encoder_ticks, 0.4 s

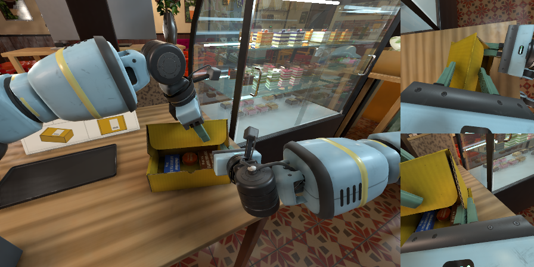R joints 135 35 -111 124 12 -81 106, 611 -116 102, 96 5 -29, 5 -100 0, 3. L joints 138 13 -86 76 99 -72 -25, 612 -49 168, 22 -41 -89, -97 -6 -22, 54. Torso joints 266. Base. Camera 244 -8 405, 82 -7 -56, -9 -100 0
3580,2442,780,3461,2185,1127,3255,3,3621,2192,1070,2913,3172,1229,1767,54,266,0,0,2048

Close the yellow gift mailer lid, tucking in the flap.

3575,2443,801,3535,2212,1036,3262,18,3630,2209,1051,2957,3131,1267,1791,42,266,0,0,2048
